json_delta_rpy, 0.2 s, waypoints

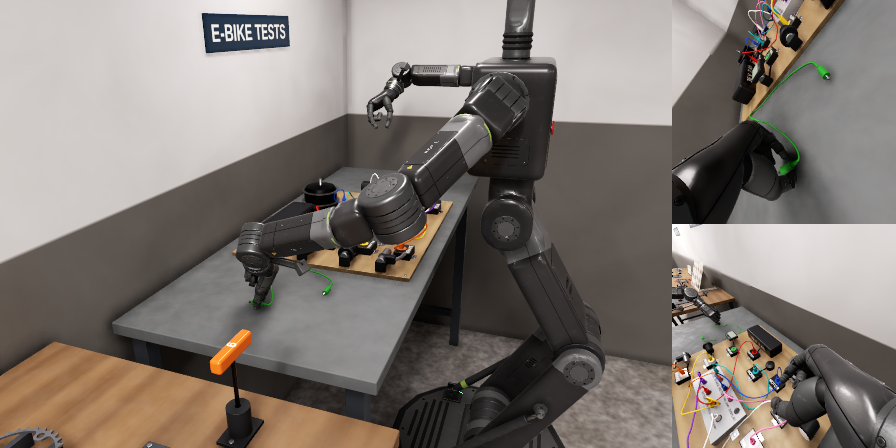R 429 -400 1114, -29 50 -82, 86 50 0, 12, tips 15 28 124, 15 66 125, 6 43 74, -10 40 66, -21 39 59. L 486 380 836, 29 3 -96, -18 98 -2, 11, tips 15 -29 124, 15 -66 125, 6 -43 73, -10 -41 65, -21 -39 58. Base. Camera -79 1299 1421, 35 -87 -35, -93 -37 -2

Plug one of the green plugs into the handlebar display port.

{"right": {"position": {"x": 0.4, "y": 0.0, "z": -0.2}, "thumb": {"thumb_x": 0.1, "thumb_y": -0.1, "thumb_z": 0.0}, "index": {"index_x": -0.1, "index_y": 0.3, "index_z": 0.0}, "middle": {"middle_x": -0.1, "middle_y": 0.0, "middle_z": 0.0}, "ring": {"ring_x": -0.1, "ring_y": 0.1, "ring_z": -0.5}, "little": {"little_x": 0.5, "little_y": 0.2, "little_z": 0.0}}, "left": {"position": {"x": -0.8, "y": 0.7, "z": 3.5}, "rotation": {"roll": 0.8, "pitch": -4.8, "yaw": -1.0}, "thumb": {"thumb_x": 0.6, "thumb_y": -0.1, "thumb_z": 0.3}, "index": {"index_x": -0.1, "index_y": 0.5, "index_z": -0.1}, "middle": {"middle_x": -0.3, "middle_y": -0.2, "middle_z": 0.6}, "ring": {"ring_x": -0.1, "ring_y": -0.1, "ring_z": 0.4}, "little": {"little_x": -0.1, "little_y": 0.1, "little_z": 1.8}}}
